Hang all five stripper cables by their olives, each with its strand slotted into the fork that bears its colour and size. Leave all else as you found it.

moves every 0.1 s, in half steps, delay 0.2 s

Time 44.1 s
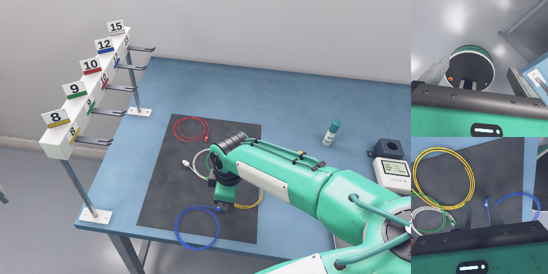C549 R514675343500600500480500402029e555573274 L374654325500600499588500547110e298610273

R491502490
R491502490
R491504492
R493504492500498500500
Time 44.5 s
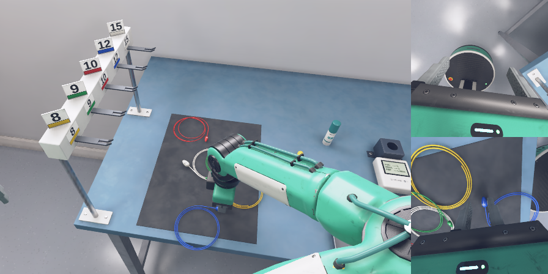C549 R513676342500600500481500402029e555573274 L374654325500600499588500547110e298610273

R493504492
R496504493
R496506495
R497508497
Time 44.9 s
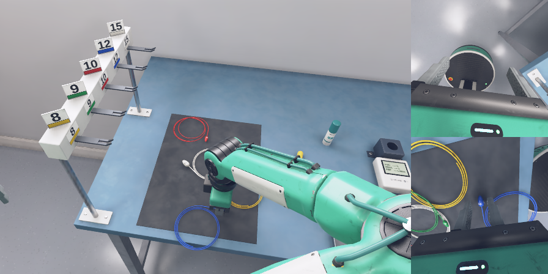C549 R511678341500600500482500402029e554573275 L374654325500600499588500547110e298610273

R499508496
R499508496
R499508498
R499508498
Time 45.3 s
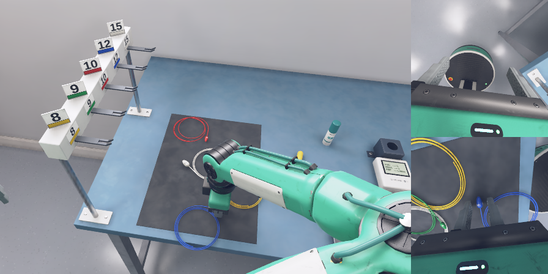C549 R511680341500600500482500402029e555574276 L374654325500600499588500547110e298610273

R499508498
R499498498
hold
hold
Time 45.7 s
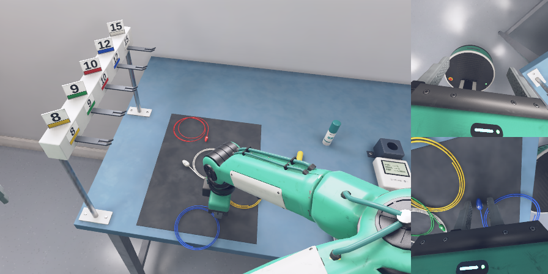C549 R511681341500600500482500402029e555574277 L374654325500600499588500547110e298610273

R499498496
hold
hold
R499498496500500500471
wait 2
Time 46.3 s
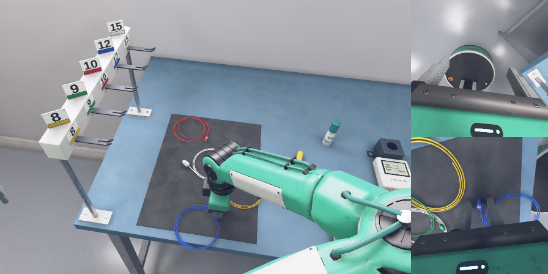C549 R511681341500600500482500402029e555574277 L374654325500600499588500547110e298610273

hold
hold
R499494498
R499488498
R499476498500492500500
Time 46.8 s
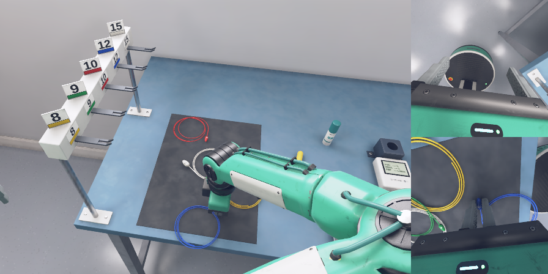C549 R511681340500600500482500402010e555574277 L374654325500600499588500547110e298610273

R500466500500484500500
R499456503502470499500
R497450505500454500500
R496446508500440500500
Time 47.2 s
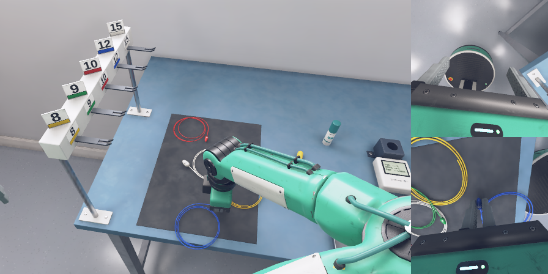C549 R511676341500600500490500400010e555573274 L374654325500600499588500547110e298610273

R495444510500432500500
R493446513500428500500
R490446514500426500500
R488446516503428503500
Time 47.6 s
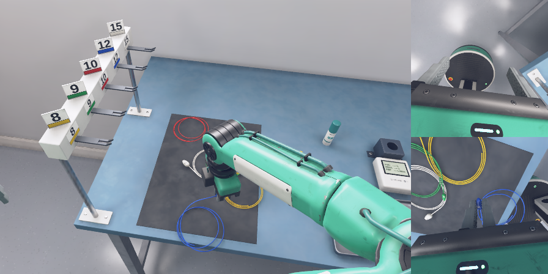C549 R510665343500600500535500406010e557576270 L374654325500600499588500547110e298610273

R486448517504428507500
R486450517506430513500
R484452516510430518500
R482452516514432525500
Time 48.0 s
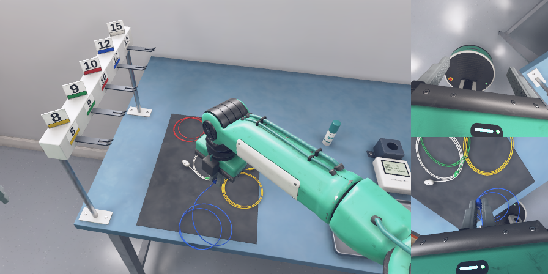C549 R507654347495600502578505438010e561582270 L374654325500600499588500547110e298610273

R482452516517434528500
R480452517522436529500
R480452517524438528500
R480454517528438529500
